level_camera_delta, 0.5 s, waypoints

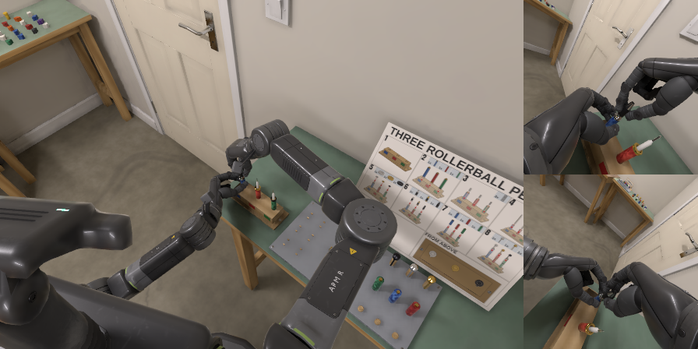R -95 767 601, 1 100 0, -77 1 63, 3, tips 12 36 124, 24 56 126, 6 53 124, -10 41 62, -21 39 56. L -99 809 599, 79 31 52, 55 0 -83, 10, tips 15 -33 124, 23 -57 125, 6 -59 125, -10 -43 56, -22 -42 51. Base. Camera 868, -4 79 61, 100 5 0

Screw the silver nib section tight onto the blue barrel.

R499499500500599500497t505512496i498492497m499498499r500501496l500501497 L500500500500501501490t501491497i500505498m500508496r500500500l500500500 B500500500
